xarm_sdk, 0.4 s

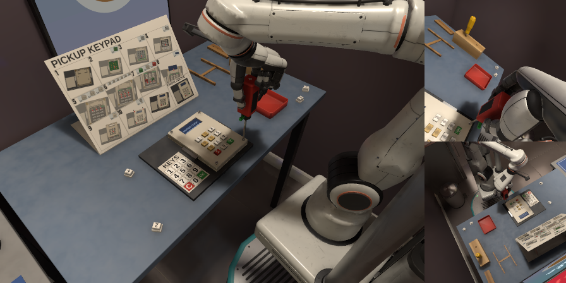R 377 67 1057, -3 0 -100, 19 -98 -1, 35, tips 22 38 176, 33 94 178, 9 95 178, -14 61 79, -31 59 72. Base. Camera -52 531 1542, 54 -43 -73, -61 -79 1
arm.set_servo_cartesian([377.3, 66.7, 1057.3, -179.6, 1.6, 10.8])
arm.set_gripper_position(221)
arm.move_thumb(22.1, 37.6, 176.0)
arm.move_index(33.3, 94.0, 177.7)
arm.move_middle(8.8, 94.7, 177.6)
arm.move_ring(-14.1, 61.3, 79.4)
arm.move_little(-31.3, 59.3, 72.5)
base.move(0.0, 0.0, 0.0)

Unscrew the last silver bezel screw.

arm.set_servo_cartesian([376.2, 66.5, 1048.2, -179.6, 1.9, 10.7])
arm.set_gripper_position(130)
arm.move_thumb(24.8, 75.0, 163.7)
arm.move_index(31.3, 74.6, 171.7)
arm.move_middle(7.7, 77.1, 170.8)
arm.move_ring(-14.2, 61.7, 79.1)
arm.move_little(-30.7, 59.3, 72.5)
base.move(-0.2, -0.2, 0.0)
